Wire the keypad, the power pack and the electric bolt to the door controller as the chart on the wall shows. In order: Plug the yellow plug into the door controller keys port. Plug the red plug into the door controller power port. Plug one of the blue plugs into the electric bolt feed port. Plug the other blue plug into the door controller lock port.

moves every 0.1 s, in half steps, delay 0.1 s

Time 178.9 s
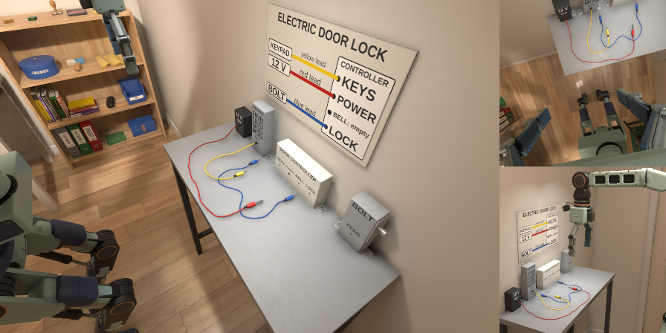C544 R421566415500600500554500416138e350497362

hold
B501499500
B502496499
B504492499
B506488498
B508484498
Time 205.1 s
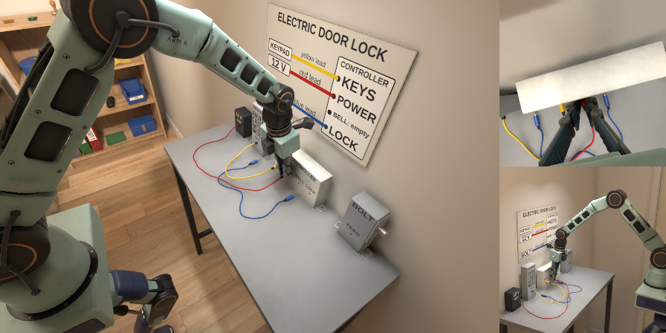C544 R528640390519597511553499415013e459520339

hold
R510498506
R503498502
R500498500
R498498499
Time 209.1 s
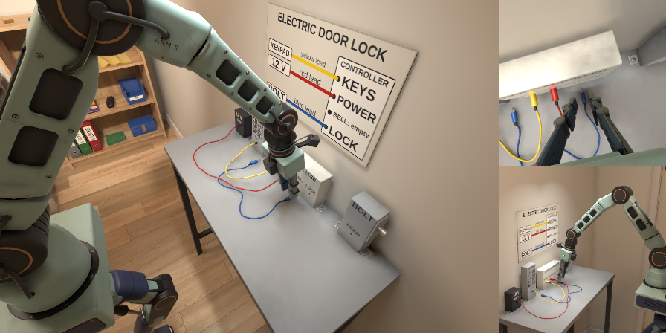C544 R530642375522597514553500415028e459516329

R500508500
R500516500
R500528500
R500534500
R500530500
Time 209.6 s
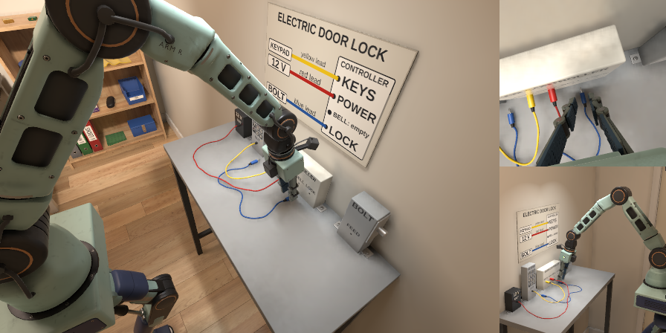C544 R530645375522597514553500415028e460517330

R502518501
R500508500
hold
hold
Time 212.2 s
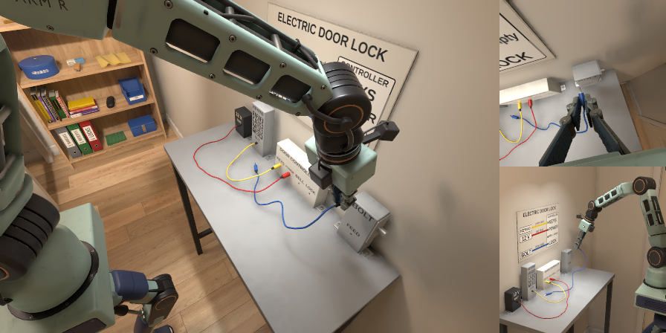C544 R550603333533592521553500415011e447504304

R532426442502500494500
R529422443502500494500
R529420447503500495500
R526418452
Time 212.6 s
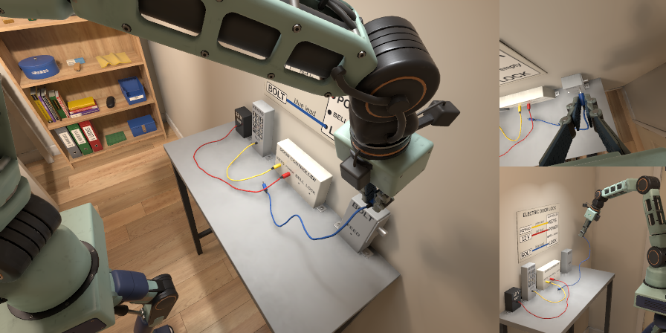C544 R557586321537590523554500416011e445503300

R520424461501500498500
R517434470
R512452481
R508470488
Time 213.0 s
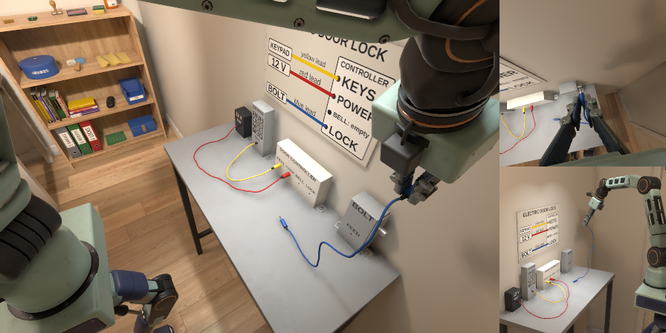C544 R561570313538589524554500416011e446503297

R503486495
hold
hold
R500500500
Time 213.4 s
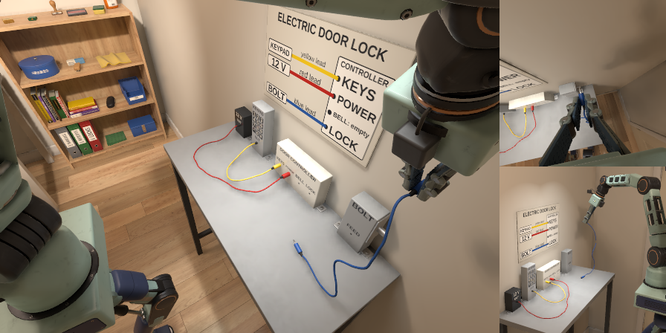C544 R562568312538589524554500416011e446504297

hold
hold
R491504504
R479512508
R464524515
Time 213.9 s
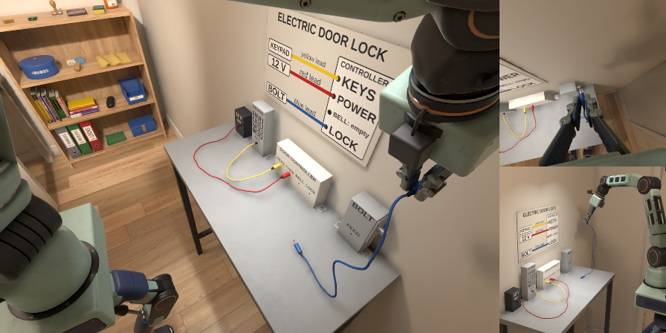C544 R560568312538589524554500416011e446503297

R454538520499500502500
R447556523497500505500
R444572524495500508500
R452582524494500510500
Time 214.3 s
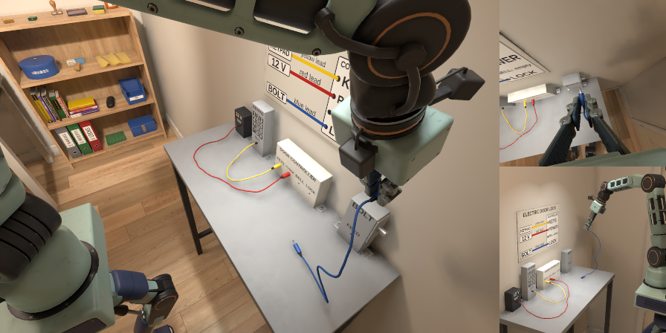C544 R550578317537590523553500415011e438500299

R462588523494500510500
R472594522494500510500
R480596520494500510500
R490596520494500510500
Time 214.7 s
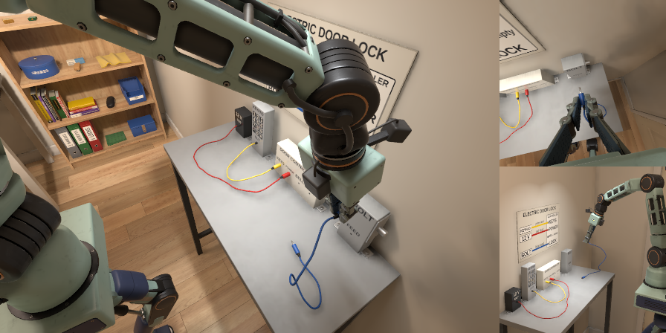C544 R542598322530594518553500415011e438500301

R500594519494500510500
R509596523495500508500
R517594525496500507500
R528588527497500505500
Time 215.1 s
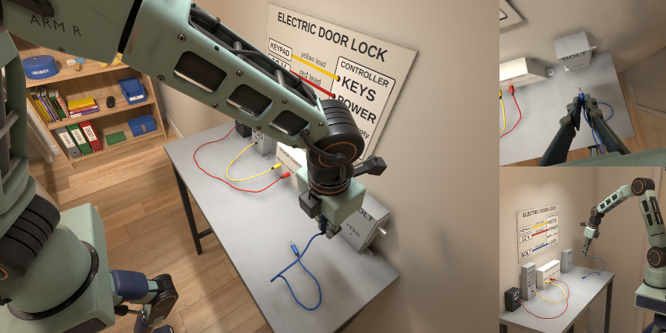C544 R543619326523596514553500415011e450505303

R538582529
R542568527500500500500
R540552523
R531532518
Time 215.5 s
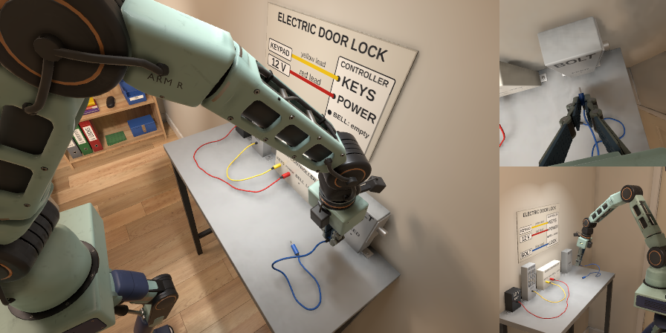C544 R551636332520597513553500416011e465515307

R519518512
R510508506
hold
R502500501
